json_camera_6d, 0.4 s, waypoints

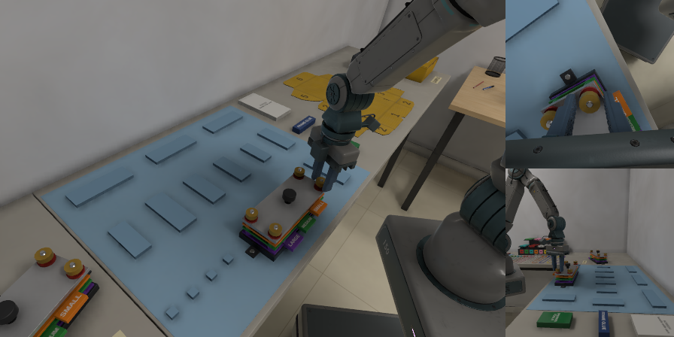R 163 28 707, -9 77 64, 44 60 -67, 34. Base. Camera 543, 9 -77 -63
{"arm": {"position": [0.163, 0.028, 0.707], "rotation": [0.896, -0.219, 0.387, 0.436, 0.605, -0.666], "gripper": 0.034}, "base": [0.000, 0.000, 0.000]}

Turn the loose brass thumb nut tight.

{"arm": {"position": [0.163, 0.028, 0.707], "rotation": [0.120, -0.626, 0.771, 0.989, 0.142, -0.038], "gripper": 0.034}, "base": [-0.001, 0.000, 0.001]}
